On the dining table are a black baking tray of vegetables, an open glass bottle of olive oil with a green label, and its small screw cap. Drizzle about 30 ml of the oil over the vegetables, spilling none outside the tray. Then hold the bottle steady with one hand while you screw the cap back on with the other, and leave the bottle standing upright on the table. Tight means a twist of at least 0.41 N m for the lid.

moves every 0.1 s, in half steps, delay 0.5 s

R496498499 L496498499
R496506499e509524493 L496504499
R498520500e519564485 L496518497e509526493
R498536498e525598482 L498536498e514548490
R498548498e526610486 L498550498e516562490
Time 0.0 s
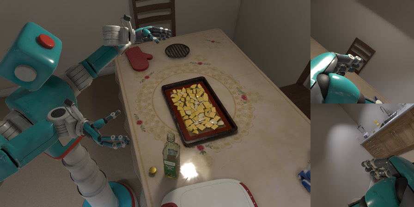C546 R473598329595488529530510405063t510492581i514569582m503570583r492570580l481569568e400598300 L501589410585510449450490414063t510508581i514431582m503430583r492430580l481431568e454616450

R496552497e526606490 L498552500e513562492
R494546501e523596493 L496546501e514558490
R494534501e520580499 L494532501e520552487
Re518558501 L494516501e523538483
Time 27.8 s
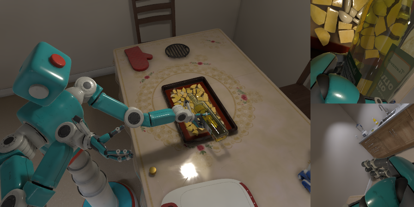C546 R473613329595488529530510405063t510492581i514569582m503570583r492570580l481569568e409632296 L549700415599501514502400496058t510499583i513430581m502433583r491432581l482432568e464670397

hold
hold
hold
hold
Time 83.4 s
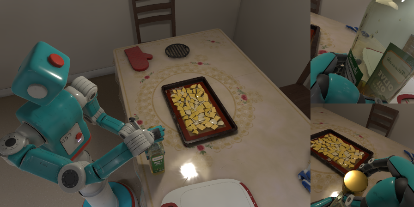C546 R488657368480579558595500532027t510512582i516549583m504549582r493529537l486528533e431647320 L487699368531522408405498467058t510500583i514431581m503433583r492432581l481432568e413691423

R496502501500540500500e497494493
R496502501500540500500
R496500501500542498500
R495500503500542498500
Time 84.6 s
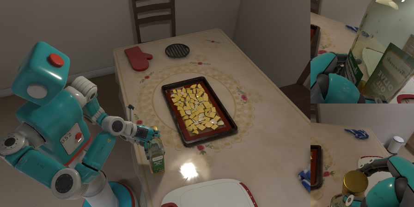C546 R487657367532579553586500449027t510512582i516549583m504549582r493529537l486528533e430646318 L487699368531522408405498467058t510500583i514431581m503433583r492432581l481432568e413691423

R497500504500542500500e511462534
R497500504500540500500e510464538
R496500501500540500500e508470544 Lr501505501
R496500501500540500500e508478544
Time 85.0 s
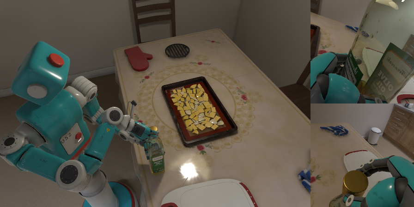C546 R487657368547579539565500424027t510513582i516549583m505549582r493529537l486528533e433641323 L487699368531522408405498467058t510500583i514431581m503433583r492432581l481432568e413691423

R498500502500534500500
R498500502500524500500
R498500502500512500500
hold
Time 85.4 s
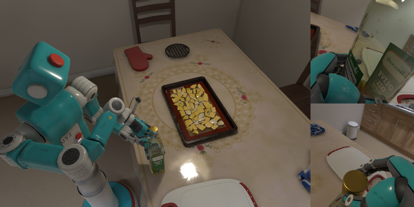C546 R487657368556579526543500410027t510512582i516549583m505549582r493529537l486528533e435633331 L487699368531522408405498467058t510500583i514431581m503433583r492432581l481432568e413691423

hold
R496500499500500500500
hold
R498500500
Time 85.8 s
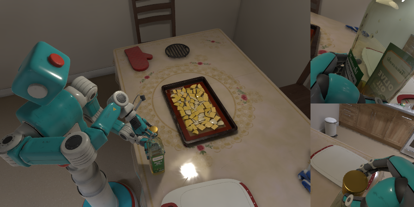C546 R487657368560579514523500403027t510512582i516549583m505549582r493529537l486528533e436632337 L487699368531522408405498468058t511500583i514431581m503433583r492432581l481432568e413691423

hold
hold
hold
hold
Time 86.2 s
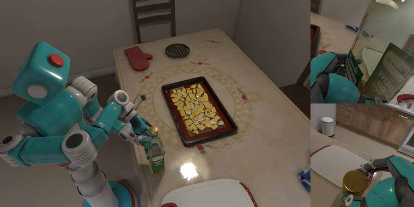C546 R487657368560579513522500402027t510512582i516549583m505549582r493529537l486528533e436632337 L487699368531522408405498468058t510500583i514431581m503433583r492432581l481432568e413691423

hold
hold
hold
hold
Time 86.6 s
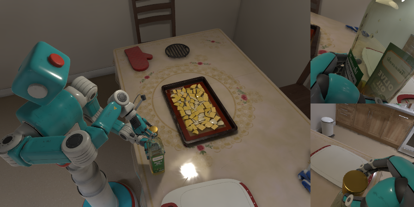C546 R487657368560579513522500403027t510512582i516549583m505549582r493529537l486528533e436632337 L487699368531522408405498468058t511500583i514431581m503433583r492432581l481432568e413691423

Rt502516496i499492498
Rt501508499i499496499m500496499
Rt500499500i500501500m500501500
Rt500498500i500502500m500502500
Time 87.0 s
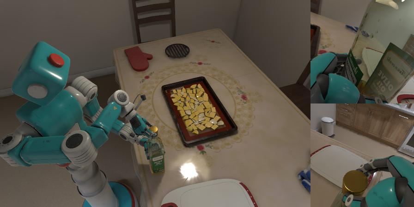C546 R487657368560579514522500403027t510512582i516549583m505549582r493529537l486528533e436632337 L487699368531522408405498468058t511500583i514431581m503433583r492432581l481432568e413691423

Rt500496500i500504500m500504500
Rt500491500i500510500m500510501r500499501l500499501
Rt500492500i500508500r500499503l500499502
Rt500495500m499505501r500498505l500498504
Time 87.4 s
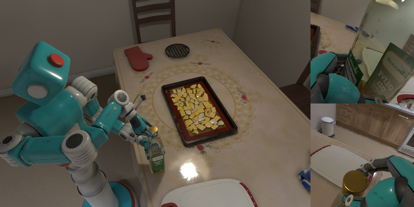C546 R487657368560579514522500403028t510512582i516549583m505549582r493529537l486528533e436632337 L487699368531522408405498468058t510500583i514431581m503433583r492432581l481432568e413691423

Rt500499500r500500503l500499502
R496500497500494498500r500500501l501499502
R496500497503486494500r500500501l501499502
R498500498503476490500e495496469
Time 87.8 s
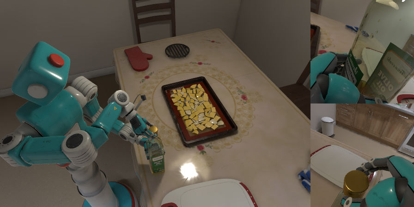C546 R487657368560579514522500403042t510505582i516557583m505557582r493528537l485527534e436632337 L487699368531522408405498467058t510500583i514431581m503433583r492432581l481432568e413691423

R498500498504470486500r500500501
R498500498506466487500r500500501
R498500498506466487500r500500501
R498500498508466487500r500500501
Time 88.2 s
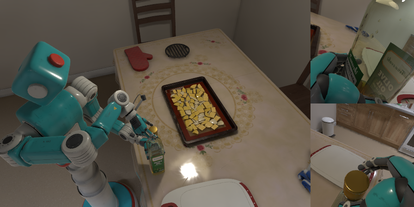C546 R487657368560578517527500404047t510503582i516559583m504559583r493527541l486525537e436632335 L487699368531522408405498467058t510500583i514431581m503433583r492432581l481432568e413691423

R498500498508466489500
R498500498508464489500
R500500498510464489500l500501501
R500500498512466490500e480514461
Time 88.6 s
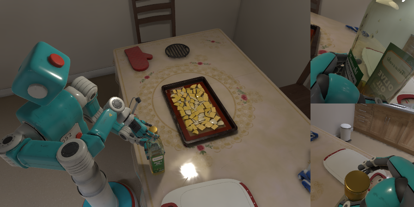C546 R488657368562572532546500411047t510503582i516559583m504559583r493527542l486525538e434633326 L487699368531522408405498467058t510500583i514431581m503433583r492432581l481432568e413691423

R498500500512466490500
R498500500512466490500
R500500500511466492500
R500500498513466492500 Li499526502m500516499
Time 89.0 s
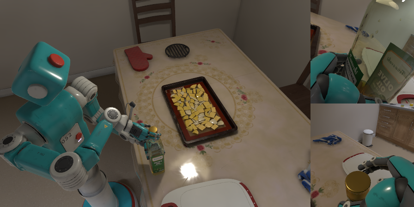C546 R488658368557565550566500425047t510503582i516559583m504559583r493527543l486525538e430636317 L487699368531522408405498467058t510500583i514431581m503433583r492432581l481432568e413691423

R498500500513464494500e483504479
R498500500513464494500
R500500502513464494500
R500502502515466496500
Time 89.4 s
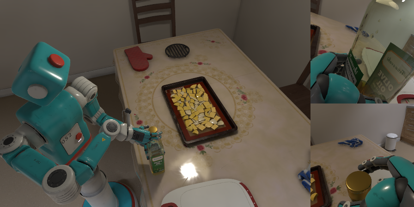C546 R488658369545555570584500446047t510503582i516559583m504559583r493527543l486526539e426639311 L487699368531522408405498467058t510500583i514431581m503433583r492432581l481432568e413691423

R499500504515466496500
R499500504514466498500
R500498500514466498500
R500496498516466498500e520456543
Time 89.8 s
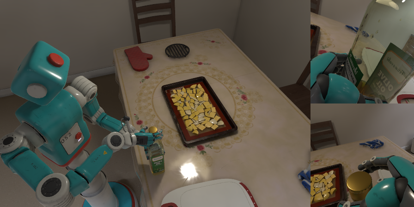C546 R488658369529547583594500467047t510503582i516559583m504559583r493527543l486526539e423639308 L487699368531522408405498467058t510500583i515431581m503433583r492432581l481432568e413691423

R498498502516464498500
R496500501514464500500
R495500503514464502500e522528530
R495502503512468504500 L498502500
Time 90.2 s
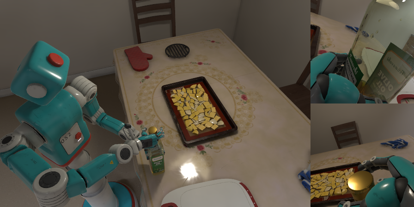C546 R488658369506537593600500494047t510503582i516559583m504559583r493527543l486526539e426627312 L487699368531522408405498467058t510500583i515431581m503433583r492432581l481432568e413691423

R495502503512472504500e519544521
R496500501508482501500
R498500500504492501500r500499501 L498500500
hold
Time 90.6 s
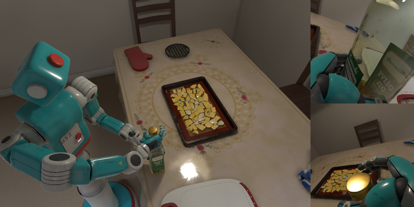C546 R488657369482526595598500519047t510503582i516559583m504559583r493527543l486526539e430628319 L487699368531522408405498467058t510500583i515431581m503433583r492432581l481432568e413691423

R496498501t500502500i500499500m500499500
Rt500506500i500496500m500495500
Ri500495500
Rt500505500i500496500m500495500
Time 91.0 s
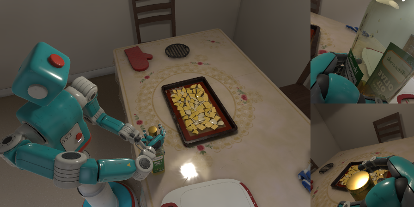C546 R487658370469521593595500532047t510503582i516559583m504559583r493527543l486526539e432634322 L487699368532522408406498467058t510500583i515431581m503433583r493432581l481432568e413692423

Rt500505500i500495500m500495500 Lt504452488i498525502m500516500
Rt500504500i500495500m500495500
Rt500504500i500495500m500494500
Rt500504500i500495500m500494500
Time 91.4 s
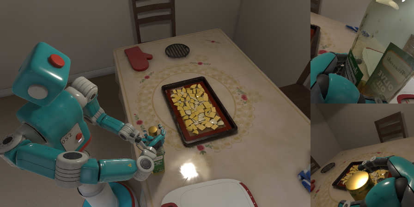C546 R487658370468521593595500532041t510506582i516557583m504557583r493526544l486526539e432634322 L487699368531522408405498467058t510500583i515431581m503433583r492432581l481432568e413692423

Rt500504500i500494500m500494500
Rt500499500i500494500m500498500
Ri500494500m500499499
Rt500508499i499497499m500495498
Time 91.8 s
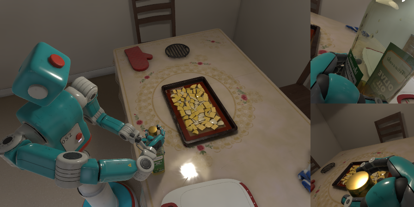C546 R487658370468521593595500532028t510512582i516550583m504549583r493526544l486526539e432634322 L487699368531522408405498467058t510500583i514431581m503433583r492432581l481432568e413692423

Rt501519496i499494498m500491497r500500499l500500498
Rt502527491i498490496m500487495r500500498
Rt502526490i499489496m499487495l501500498
Rt502526490i499488496m499487494r500500498
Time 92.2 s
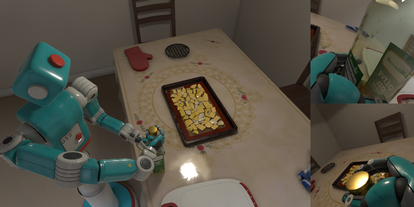C546 R487658370468521593595500532025t510511582i516545583m504547583r493526544l486526539e432634322 L487699368531522408405498467058t510500583i514431581m503433583r492432581l481432568e413692423

Rt502525490l501500498
Rr500500498
Rm499487495
hold
